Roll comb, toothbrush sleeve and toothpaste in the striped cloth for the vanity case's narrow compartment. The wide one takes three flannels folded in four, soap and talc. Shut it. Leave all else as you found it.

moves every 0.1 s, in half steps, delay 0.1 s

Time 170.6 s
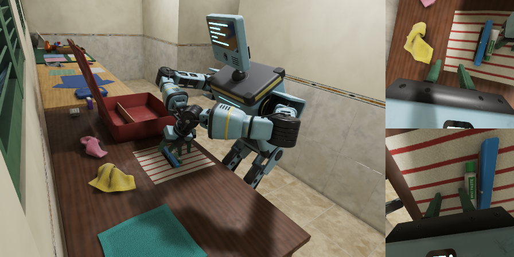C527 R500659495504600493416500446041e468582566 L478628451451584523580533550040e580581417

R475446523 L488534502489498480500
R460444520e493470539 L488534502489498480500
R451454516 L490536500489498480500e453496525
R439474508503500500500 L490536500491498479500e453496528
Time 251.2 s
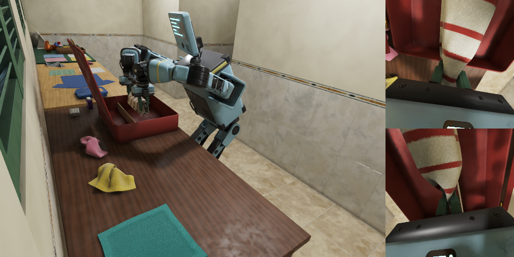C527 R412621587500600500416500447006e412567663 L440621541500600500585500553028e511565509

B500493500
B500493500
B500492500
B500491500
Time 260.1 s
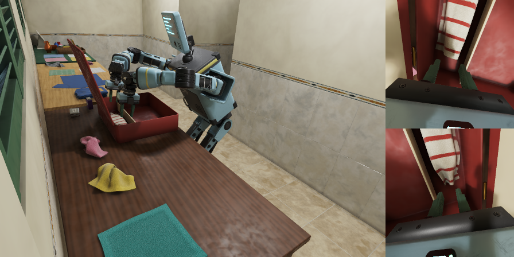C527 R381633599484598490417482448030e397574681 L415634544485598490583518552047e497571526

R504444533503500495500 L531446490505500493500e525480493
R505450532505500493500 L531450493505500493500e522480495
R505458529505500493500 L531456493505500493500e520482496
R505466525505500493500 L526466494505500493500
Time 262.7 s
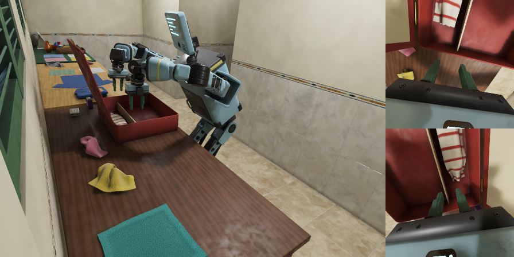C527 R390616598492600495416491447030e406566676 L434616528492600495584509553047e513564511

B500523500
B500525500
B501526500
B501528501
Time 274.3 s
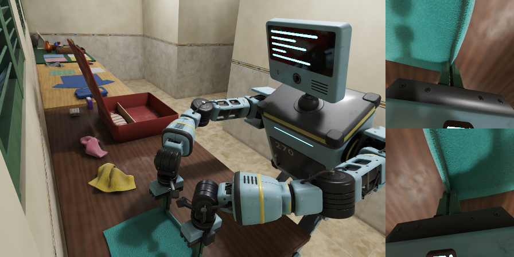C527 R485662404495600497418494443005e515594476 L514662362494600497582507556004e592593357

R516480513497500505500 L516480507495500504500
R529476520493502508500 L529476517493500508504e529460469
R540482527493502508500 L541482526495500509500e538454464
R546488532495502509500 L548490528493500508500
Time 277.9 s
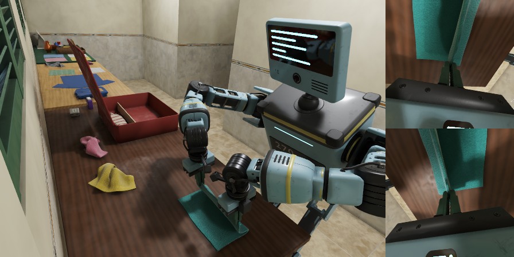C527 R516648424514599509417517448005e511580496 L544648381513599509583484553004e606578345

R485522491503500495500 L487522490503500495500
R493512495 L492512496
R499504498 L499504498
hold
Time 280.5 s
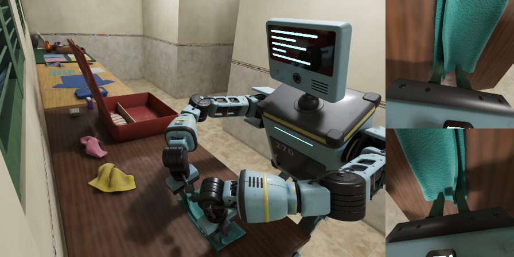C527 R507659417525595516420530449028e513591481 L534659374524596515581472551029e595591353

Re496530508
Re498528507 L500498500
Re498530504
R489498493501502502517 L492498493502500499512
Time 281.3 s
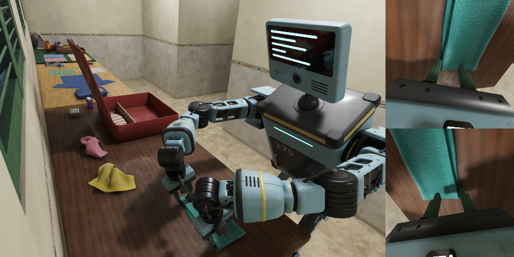C527 R502656414525596515419529450045e514598479 L530656371524596515581472551041e593591357

R497446484493518513500 L516424459490500513500e544438465
R506458485493522513500 L531428462490500513500e556442455
R513468484494526512500 L545436466491500515500e568446447
R520478484496528508500 L556444470493500513500
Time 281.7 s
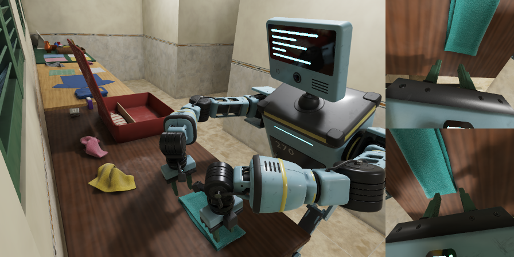C527 R501644411517598508411518459045e514591480 L532640362515598509583482553041e601579349

R523478481496530508500 L562446475492500512500
R526486481498532510500 L569454480492500512500
R529488482499534508500 L571458483493500511500
R530490480499534508500 L571462486495500507500e580472471
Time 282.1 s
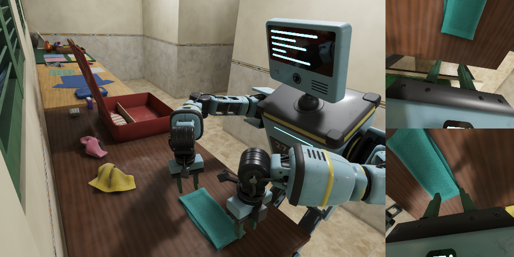C527 R506640407511599502403511480045e514588481 L546628356504600503584495553041e619570338

R529494479499534508500e504502492 L570468487495500504500
R529498479499534508500e506500485 L568472489
R531500478501534507500e509496482 L566476490500500500500
R531498475502534509500 L565478491
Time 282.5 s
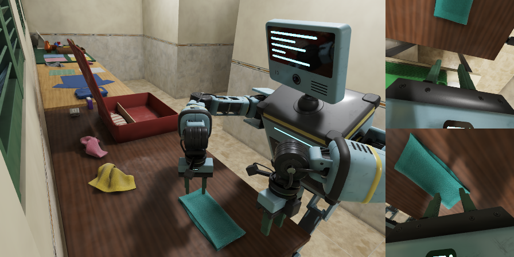C527 R512639402505600500400505506045e514587479 L561621353500600500584500554041e635566332

R531506475502536509500 L566486493
R531502472502536509500 L565484494e559520483
R533502474502534506500 L563484495e557524485
R533504474502534506500 L560486495
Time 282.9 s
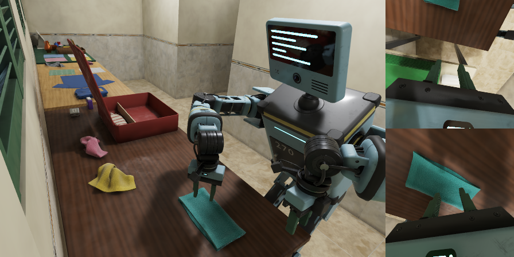C527 R519639396498600501405498532045e518586473 L575617351499600500584500554041e649567328

R533504471503534507500 L554486497
R533506471503534507500 L549492497
R534508469505534506500e533492455 L543494496
R536512468505534506500 L536496497
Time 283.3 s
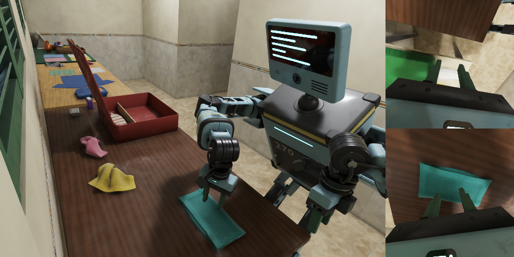C527 R526640390494600504417493555045e523585464 L587614350500600500584500554041e660570327

R538516467505534506500 L529498497
R536524468504534505500 L520500496e517516496
R534532469504532505500 L515500496e512518496
R530534473504524502500 L509500498e507512497
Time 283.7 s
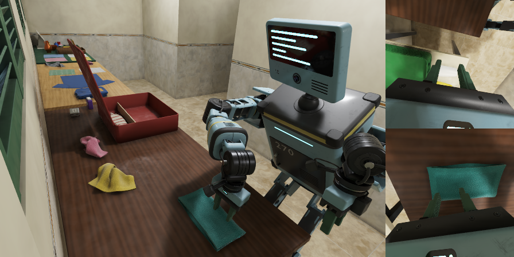C527 R534644383492599510434487574045e531586454 L594614349500600500584500554041e666573326

R524528478504518502500 L507500499
R514518486501514502500
R506508495
hold
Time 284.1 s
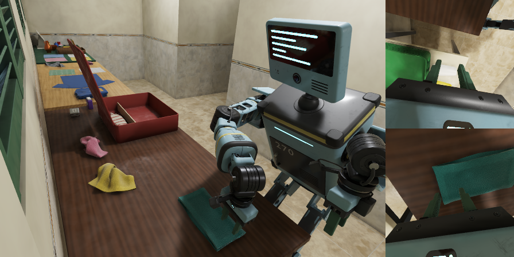C527 R539650378492599514447484583045e538590447 L596614349500600500584500554041e668575325

R500500500
hold
R499506498
R496514495
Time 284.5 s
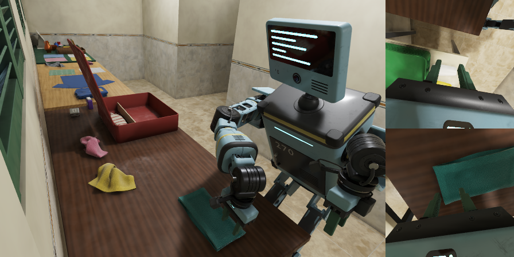C527 R539650378492599513447485584045e538590447 L596614349500600500584500554041e668575325

R495524494
R497532493
R498536494
R499536496
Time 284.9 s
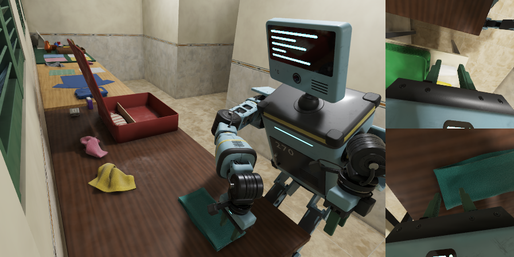C527 R538656376492599513447484584045e539593446 L596614349500600500584500554041e668575325

R497532497
R499524498
R500514500
R500506500
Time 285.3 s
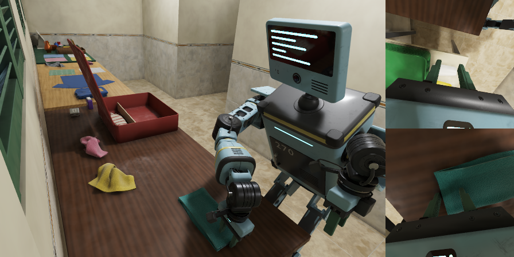C527 R538662376492599513447484584045e540597445 L596614349500600500584500554041e668574325

hold
hold
R498504501500500500496
hold
R498504501501500502496
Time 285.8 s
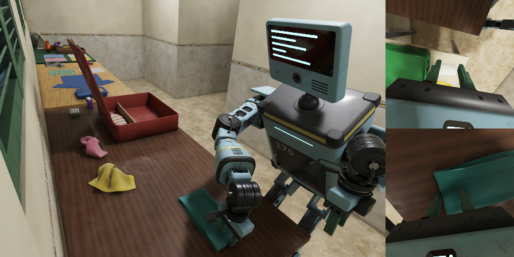C527 R538662376492599513447485584041e540598445 L596614349500600500584500554041e668574325

hold
R500502500502500499496
hold
R500502500500500500496
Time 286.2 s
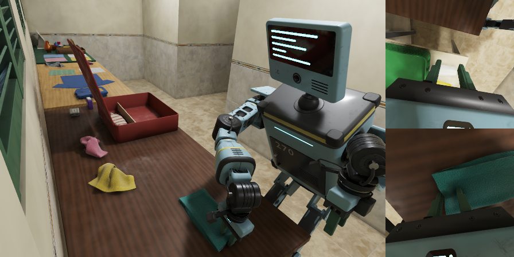C527 R538662376492599513447484584033e540598445 L596614349500600500584500554041e668575325

hold
R500502500500500500496
hold
R502502499500500500496
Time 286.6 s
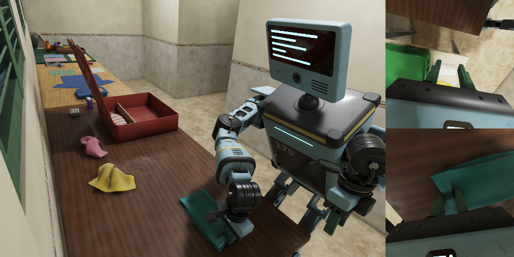C527 R538662376491599514447484584025e540598445 L596614349500600500584500554041e668575325

hold
R502504499499500498496
hold
R502504499500500500496
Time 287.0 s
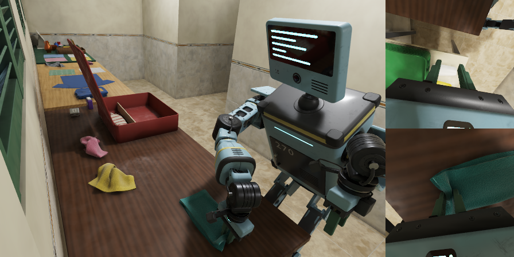C527 R538662376492599514447484584019e540598445 L596614349500600500584500554041e668574325

hold
R502504499499500498496
hold
R502504499499500498496
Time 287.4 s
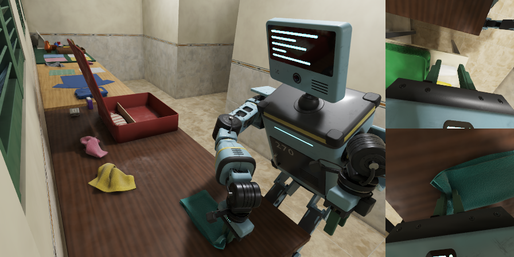C527 R538662376492599514448484584014e540598445 L596614349500600500584500554041e668575325

hold
R500504497500500500497
R502504499500500500497
R502504499499498498506
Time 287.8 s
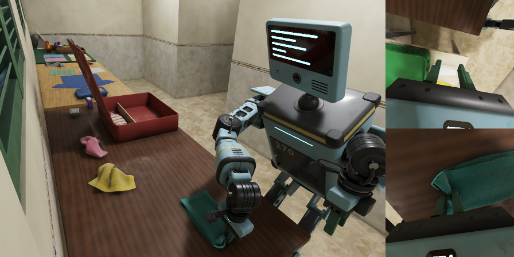C527 R538662376491599514448484584013e540598445 L596614349500600500584500554041e668575325

hold
hold
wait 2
R500492500500500500504
R498478501501500502500
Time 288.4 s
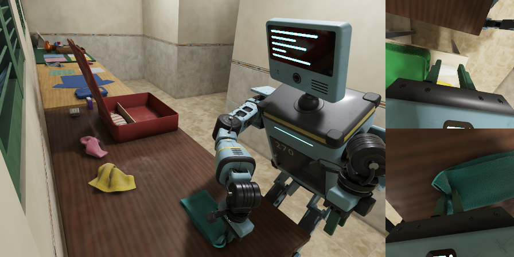C527 R538662376492599514447484583013e540598445 L596614349500600500584500554041e668574325

R495466507501500502504e494472505
R493456511501500502504
R490454516499500498504
R487456519496500498500
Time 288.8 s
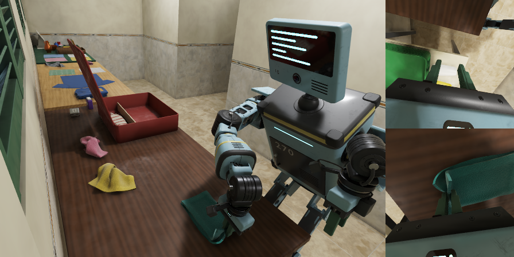C527 R537655377490598515447483583009e539593446 L596614349500600500584500554041e668575325

R483462524493500495500
R481466528492500493500
R478472530489500493500
R478478533488500492500
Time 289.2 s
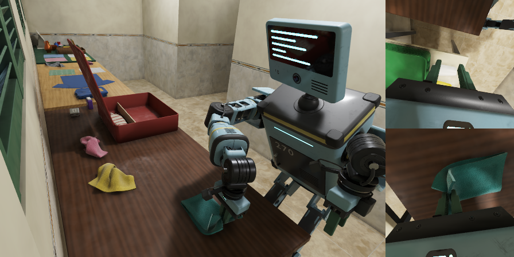C527 R534646383493599510447488584008e531588454 L596614349500600500584500554041e668575325

R475484536488500492500
R475486536487500490500e457494561
R476492537487500490500e459498564
R476496537487500490500e462506564
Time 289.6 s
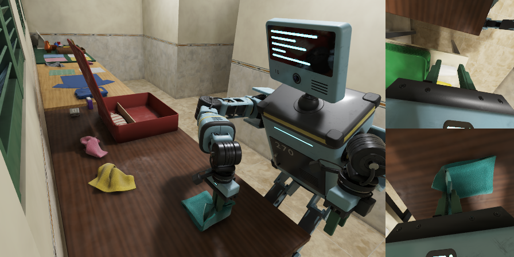C527 R529642390499600500446499584008e521586467 L596614349500600500584500554041e668575325

R475504536486500489500e465512565
R475510536483502488500
R478516536483502488500
R478518533484500490500
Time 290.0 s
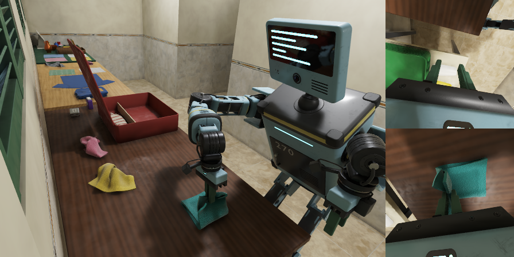C527 R524643398507599489447513584008e513588481 L596614349500600500584500554041e668575325

R481522528487500490500
R483524524488500492500
R488520517491500495500
R492516512493500495500
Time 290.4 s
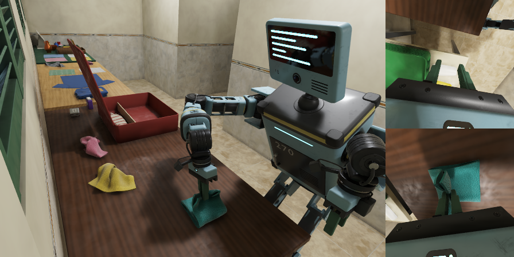C527 R520647405514597478448526582008e509594494 L596614349500600500584500554041e668575325

R497510505
hold
hold
R500500500
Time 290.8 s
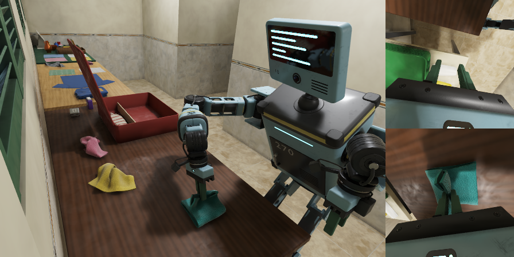C527 R518650407516596476449529581008e509597497 L596614349500600500584500554041e668575325

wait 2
R498502504497500500500
R495508509
R491514515497500497500
R491518518496500495500
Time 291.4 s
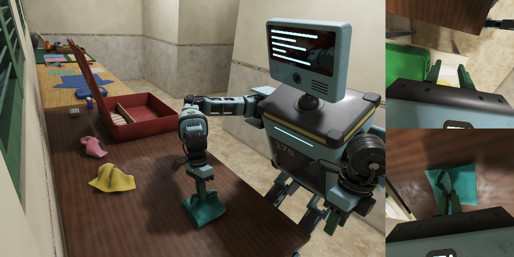C527 R518650408516595475449530581008e508597498 L596614349500600500584500554041e668575325

R491520518495500497500
R490522519496500498500
R493520516499500498504e498506520
R495514509499500498500e499500511
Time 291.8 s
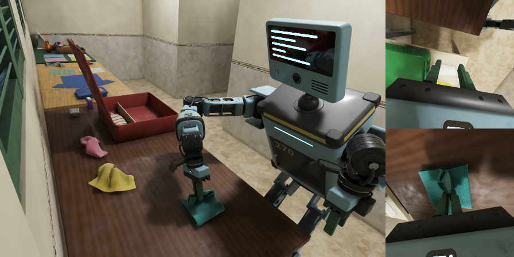C527 R516655412518594472449533580008e508600504 L596614349500600500584500554041e668575325

R498508504
hold
hold
hold
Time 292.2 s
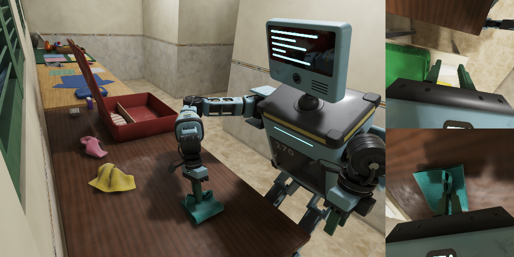C527 R515657413518594471450534579008e508601505 L596614349500600500584500554041e668575325

hold
hold
R500500500500500500528
hold
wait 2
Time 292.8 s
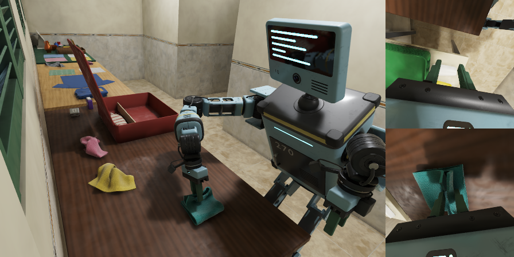C527 R515657413518594472450534580031e508601505 L596614349500600500584500554041e668575325

hold
hold
hold
R489496514500500500514
R478490530
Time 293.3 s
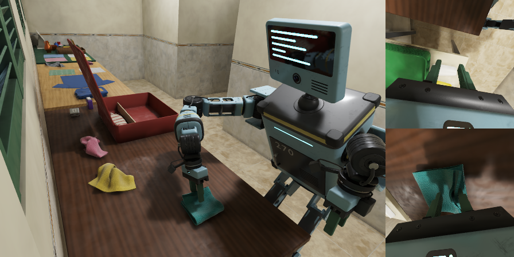C527 R515657413518594471450534579036e508601505 L596614349500600500584500554041e668575325

R475472539501500502500
R478454536507500505500
R491444515512500508500
R508442491517500512500
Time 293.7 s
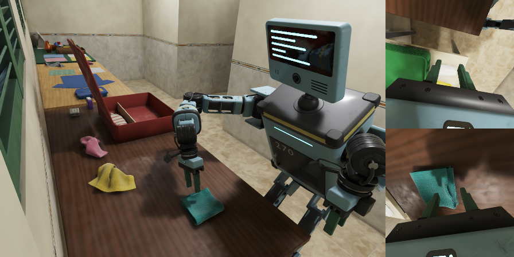C527 R510650421516595474449530581050e508598512 L596614349500600500584500554041e668575325

R521450472521500514500
R528466462525500515500e515450413
R535484454527500517500
R538498449525500518500
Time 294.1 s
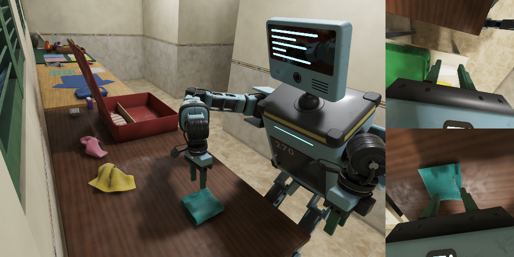C527 R515640414506599491447511584050e509588499 L596613349500600500584500554041e668574325

R540508447525500515500
R537506447523500515500
R533512452520498515500
R528520462517498512500
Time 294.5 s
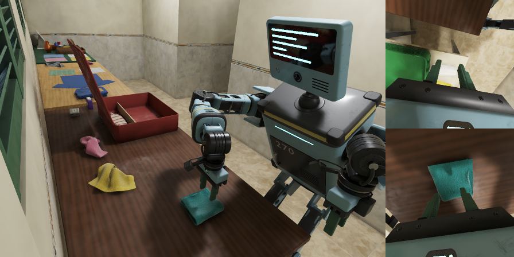C527 R523641403494599509447489584050e516584477 L596614349500600500584500554041e668574325

R519524472512500508500
R512524483507500505500
R505514491
R500504497500500500500
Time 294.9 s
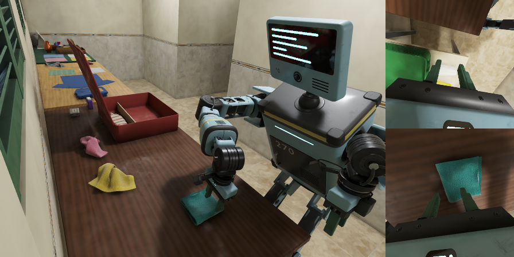C527 R527646397489598518448479583050e523586464 L596614349500600500584500554041e668574325

R500500500
hold
R500502500501500502496
R498512501507500505500
R495522504512500508496
